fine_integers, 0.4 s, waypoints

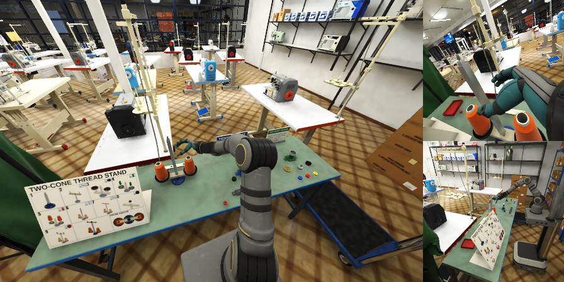R 591 98 260, 9 91 -39, 100 -9 3, 60, tips 13 3 104, 17 76 105, 3 75 105. Base. Camera 20 128 775, 71 -27 -64, -36 -93 0
59123,9809,25981,-15695,-14693,-10682,6009,1257,284,10419,1746,7568,10519,311,7538,10497,0,0,0

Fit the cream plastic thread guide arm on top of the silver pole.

55765,8910,34899,-19068,-17554,-6414,5990,1240,298,10420,1743,7557,10481,316,7558,10499,-16,6,-1
